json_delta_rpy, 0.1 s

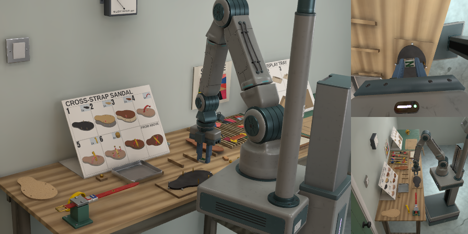R 352 -140 78, 1 -1 -100, -100 6 -1, 27. Base. Camera -522 1420 837, 51 -80 -32, -83 -55 4

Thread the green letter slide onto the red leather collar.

{"arm": {"position": {"x": 7.7, "y": 25.7, "z": -0.3}, "rotation": {"roll": 0.1, "pitch": 0.0, "yaw": -1.3}, "grip": 0.01}}
